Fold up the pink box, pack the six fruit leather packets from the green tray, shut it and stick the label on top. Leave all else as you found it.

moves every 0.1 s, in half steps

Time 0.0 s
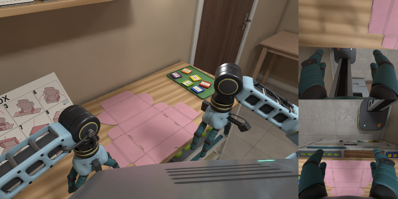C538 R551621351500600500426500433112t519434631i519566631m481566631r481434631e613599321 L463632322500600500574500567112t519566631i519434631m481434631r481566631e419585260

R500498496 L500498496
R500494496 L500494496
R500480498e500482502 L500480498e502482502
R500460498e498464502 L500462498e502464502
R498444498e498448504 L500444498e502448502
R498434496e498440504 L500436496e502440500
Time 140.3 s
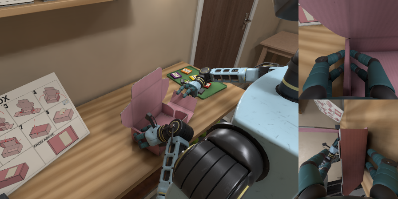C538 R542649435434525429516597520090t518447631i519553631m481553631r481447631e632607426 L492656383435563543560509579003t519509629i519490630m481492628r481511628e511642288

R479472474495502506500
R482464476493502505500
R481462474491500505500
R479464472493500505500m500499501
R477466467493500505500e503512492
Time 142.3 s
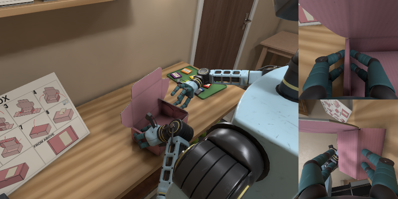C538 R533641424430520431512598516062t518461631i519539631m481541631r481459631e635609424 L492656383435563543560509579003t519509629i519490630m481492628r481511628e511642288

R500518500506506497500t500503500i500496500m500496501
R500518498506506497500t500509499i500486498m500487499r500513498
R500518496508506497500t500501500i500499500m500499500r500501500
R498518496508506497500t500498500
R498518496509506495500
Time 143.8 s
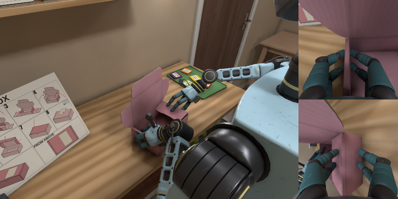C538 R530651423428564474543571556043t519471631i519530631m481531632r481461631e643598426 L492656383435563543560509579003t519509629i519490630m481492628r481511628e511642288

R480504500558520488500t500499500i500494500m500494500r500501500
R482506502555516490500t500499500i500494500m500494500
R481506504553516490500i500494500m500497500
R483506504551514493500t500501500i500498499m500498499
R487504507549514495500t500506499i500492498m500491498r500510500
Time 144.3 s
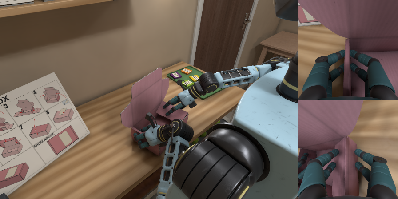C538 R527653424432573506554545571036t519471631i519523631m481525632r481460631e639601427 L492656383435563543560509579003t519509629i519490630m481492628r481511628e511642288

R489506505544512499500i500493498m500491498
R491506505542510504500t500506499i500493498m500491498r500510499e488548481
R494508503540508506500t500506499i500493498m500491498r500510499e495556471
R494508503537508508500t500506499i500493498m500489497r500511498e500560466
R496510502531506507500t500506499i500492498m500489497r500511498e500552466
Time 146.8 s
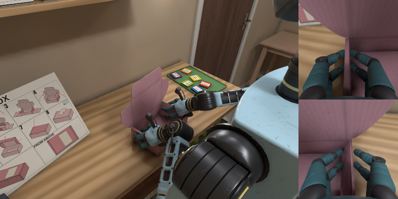C538 R524655425437561548561501579024t519480631i519520631m481521631r481479633e633620417 L492656383435563542560509579003t519509629i519490630m481492628r481511628e511643288

hold
Rr500507497
hold
Rt500504500i500494500m500494500r500505498
Rr500502500
R504502504t500504501i500495500m500494500r500501500
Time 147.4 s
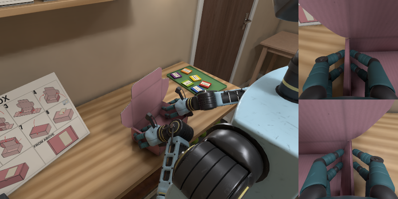C538 R524654426437561547561502579017t519483631i519516631m481517632r481479632e633620417 L492656383435563543560509579003t519509629i519490630m481492628r481511628e511643288

Rt500504501i500494500m500499500
R502502504498500500500t500505500i500494499
R502502502t500506499i500499499r500503499
R502502502t500502499i500498499m500497499
Rt500509496i500485494m500485494r500517494
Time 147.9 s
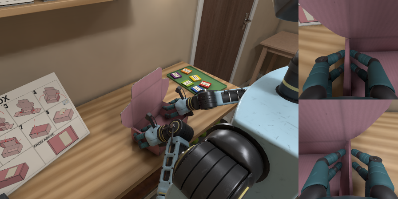C538 R525654426437562547561503579010t519487631i519514631m481515631r481477632e634619417 L492656383435563543560509579003t519509629i519490630m481492628r481511628e511643288

R502502502500500500500t500517491i500473486m500473486r500529487
R502506502t500523487i500466479m500467480r500537480
R502508500502500498500i500468480m500469481r500534482
R502510498504500498500m500470482r500532483
R500514498504500496500
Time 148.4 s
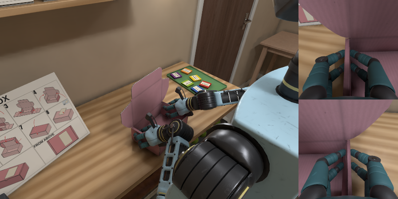C538 R525655427437562548562501579005t519489630i519510630m481511630r481483630e634620417 L492656383435563543560509579003t519509629i519490630m481492628r481511628e511643288

R500516498504500496500m500471482
R500518498506498497500
R500520498507498495500
R500522496507498495500
hold
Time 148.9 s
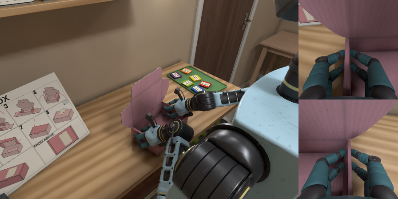C538 R525655427440562550561496579004t519490630i519510630m481510629r481484630e632620417 L492656383435563543560509579003t519509629i519490630m481492628r481511628e511643288

R500522496
hold
hold
R500518498496500504500
R500514498493500507500
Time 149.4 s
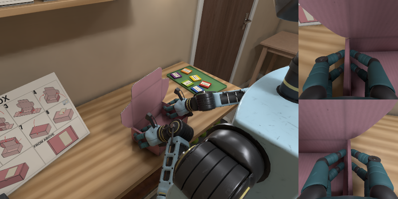C538 R525655427440562550562496579004t519490629i519510630m481509629r481485630e632621417 L492656383435563543560509579003t519509629i519490630m481492628r481511628e511643288

R500514498493498507500
R500514498495498506500
Re508494501
hold
hold
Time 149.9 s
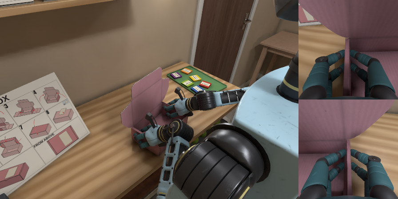C538 R525655427439562549562499579004t519490630i519510630m481510629r481485630e632620417 L492656383435563543560509579003t519509629i519490630m481492628r481511628e511642288

hold
hold
R502506498495498506500t500522488i500467478m500469480r500532481
R502498498493498507500t500523487i500466477m500468479r500532480
R502492498493498507500
R502486498493498507500i500467477m500468478
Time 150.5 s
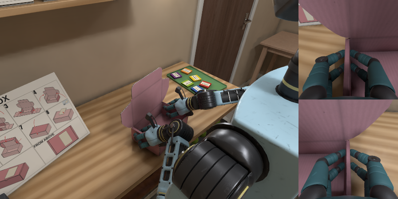C538 R525655427438562547561502579004t519489630i519509630m481510629r481485630e633619418 L492656383435563543561509579003t519509629i519490630m481492628r481511628e511642288

R502482498493500507500
R500482500493500507500
R500486500i500469479
hold
hold
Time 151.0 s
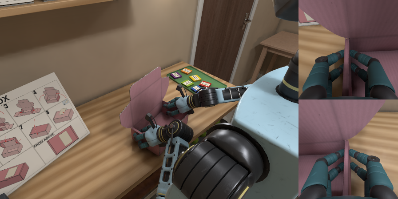C538 R525652427436562545561506579004t518487630i519507629m481510629r481486630e635618418 L492656383435563543561508579003t519508629i519489630m481492628r481512628e511642287

R500498500i500471481
R500506500502502500500
R498512498504502498500
R498516498504502496500
R498518498504502496500t501526485i500471480m500469479
R498516496504500496500
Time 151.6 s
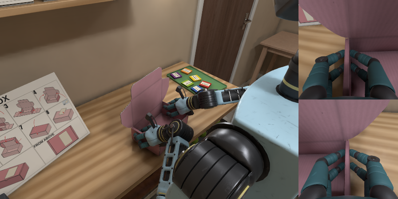C538 R525654427437562547561503579004t518488630i519508629m481509629r481486630e634619417 L492656383435563543561509579003t519508629i519489630m481492628r481511628e511642288

R498514496504500496500
R499514494504502496500
R497516494506502497500i500469479
R497518494507502495500
R497520494509502495500t500523487i500468478
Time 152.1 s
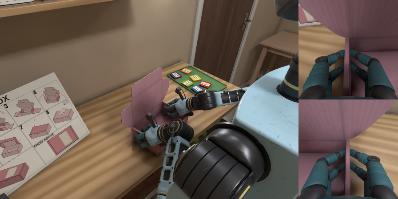C538 R525655427438562549561498579003t519489630i519508629m481508629r481487629e633619417 L492656383435563542561510579003t519509629i519490630m481492628r481511628e511642288

hold
R497520492
hold
hold
R497516492498502504500
R497512494493502505500
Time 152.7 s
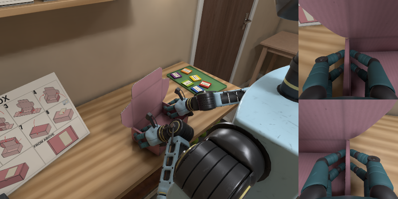C538 R525655427439562550561496579002t518490630i519508629m481507628r481488629e632620417 L492656383435563542561510579003t519509629i519490630m481492628r481511628e511642288

R497512494493502505500
hold
hold
hold
R497514492502500500500t500521489i500472481m500474483r500526484
R497518492504500498500t500517492i500477487m500479488r500520489
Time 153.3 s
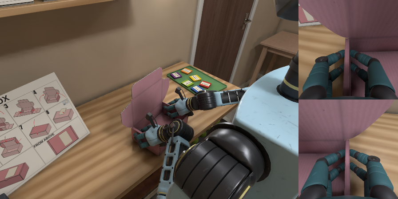C538 R525655427438562549561499579002t518489630i519508629m481507628r481488629e633620417 L492656383435563542561510579003t519509629i519490630m481492628r481511628e511642288

R497520492506500497500t500515494i500480490m500483491r500516492
R497522492t501513495i500483492m500486493r500513494e490508497
R497524492504502496500t501511496i500485493m500488495r500511495
R497526492502502498500t500510496i500486493m500489495r500510495
Rt500509496i500487494m500490495r500509496
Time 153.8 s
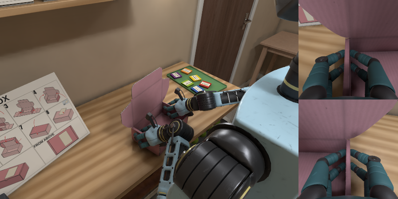C538 R525656427440562550560495579003t519490630i519509630m481508629r481488629e632620418 L492656383435563542561510579003t519509629i519490630m481492628r481511628e511643288

Rt500508497i500487495m500491496r500508497
R497524494i500488495r500507497
Rt500507497m500491496
R497520494502502504500i500488495r500506497
R496516496499502506500m500492496
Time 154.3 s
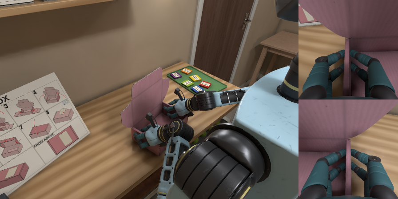C538 R525656427440563549560495580004t519490630i519510630m481509629r481488629e632620418 L492656383435563542561510579003t519509629i519490630m481492628r481511628e511643288

R498510496497502508500
R498508496495502508500
hold
R498508496
hold
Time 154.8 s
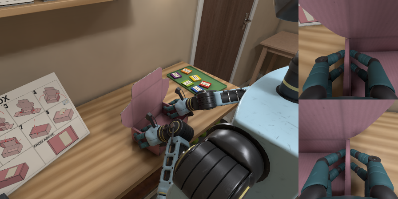C538 R525656427438563547561500580004t519490630i519510630m481510629r481488629e633619418 L492656383435563542561510579003t519509629i519490630m481492628r481511628e511643288

hold
R498506496t500509496i500487494m500488495r500507497 L498508498t500481490i500531480m500525484r500474485
R498504496502502502500t500512494i500481490m500483492r500512494 L496504498t500484492i500528483m500522487r500478488
R500504496502506502500t500513494m500482491r500513494 L494504501503504506500t500485493i500526485m500519489r500480490
R503504494502510502500i500481490e498518484 L491504505503508506500t500486493i500524486m500518490r500482491
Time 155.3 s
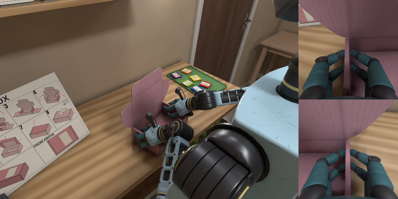C538 R525656427439563548562500579004t519490630i519509630m481509629r481489628e633620418 L492656383435563543561510578003t519509629i519489630m481492628r481511628e511643288

R505504494502512502500 L487504511503510506500t500487494i500523487m500516491r500483492
R505504494502514502500e499526474 L487504513504512504500t500488494i500522488r500484492
R505504494502514504500 L484504514504512504500m500515492
R505504492502514502500e497530470 L486504515504514504500t500489495i500521489r500485493
R505504492502514502500e495530469 L486504515503514506500m500514492
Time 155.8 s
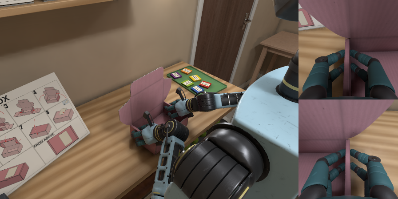C538 R526656427442562553567500574004t519490630i519509630m481509629r481489628e633623414 L490656386438562548567510574003t519509629i519489630m481491628r481511628e508642287

R505504492502516502500e495532467 L487504513504514504500m500514493r500486494
R505504492502516502500e493530467 L486504515504514504500i500520490
R505504492502514502500e495526469 L487504513504512504500
R505504494e496520477 L489504511504510504500
Re497512486 L493504505
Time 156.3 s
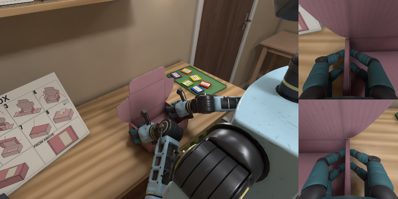C538 R528656426447563557574500568004t519490630i519509630m481509629r481489628e631628409 L488656389443563553573510567004t519509629i519489630m481491629r481511628e504641287

R500504496502504502500
hold
hold
Rt500510496i500486493m500487494r500509496 L498502502506500503500t500492497i500515493m500510495r500490496
R500502496t500503499i500495498m500495498r500503499 L498502502506500501500t500497499i500505498m500504499r500496499
Rt500499500i500501500m500501500r500499500 L498500502508502499500t500501500i500499500m500499500r500501500
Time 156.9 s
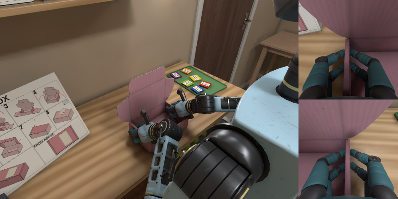C538 R528656426448563558574500567005t519489630i519510630m481510629r481488629e631629408 L487656389444563554574509567005t519510630i519488630m481490629r481512629e504641287

R498500498t500497500i500503500m500503500r500497500 L498500502508502499500t500503500i500497500m500497500r500503500
Rt500495500i500505500m500505500r500495500 L500498502510502497500t500505500i500495500m500496500r500505500
R500498498t500489500i500511500m500511501r500489501 L500498500508500497500t500511501i500490500m500490501r500511501
R500498498t500491501i500510501r500487502 L500498500509500495500m500490501r500509502
R502492496502502500500t500493501i500508501m500508501r500487502 L500492500507500495500t500508501m500491502
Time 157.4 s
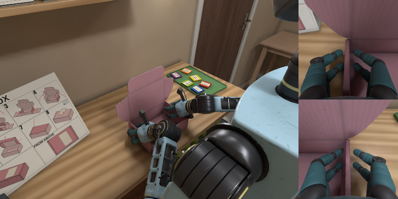C538 R528655426447562558574500567025t519479630i519520630m481519630r481478630e632629408 L487655390446562557574503567024t519520630i519479631m481481630r481521630e504641285

R505468494497502494500t500488501i500513501m500513501r500479501 L502462496499500492500t500513500i500488500m500486501r500512501e491496513
R507438493489502489500r500481499 L505432490489500487500t500507501i500494501m500493501r500506501e488496537
R511420493484500484500r500485499 L506412485482500482500t500513500i500487500m500486500r500513500e486496557
R517416494480496482500t500495500i500506500m500507500r500490499 L506410479478506480500i500490500m500490500r500510500
R529426495478476476500t500494500i500507500m500507500r500499500 L502424466472530479500
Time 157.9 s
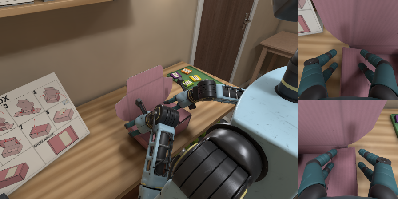C538 R530643425453572552574500567051t519466631i519533631m481533631r481453630e627627411 L488642387454572552576501565056t519537631i519464631m481464631r481536631e502640292

R538438498477454473500r500505501 L495438451466560476500r500503500
R550452501475432469500r500509501 L490452441463584474500r500501500
R558460502473420469500e563424547 L489460436463594474500t500495500i500505500m500505500r500495500e421458486
R568466503471414469500 L486466438467600474500t500493500m500505500e396436473
R576466504471414469500t500494500i500507500m500507500r500496500 L482472442474600477500t500495500i500505500m500505500r500495500e382414455
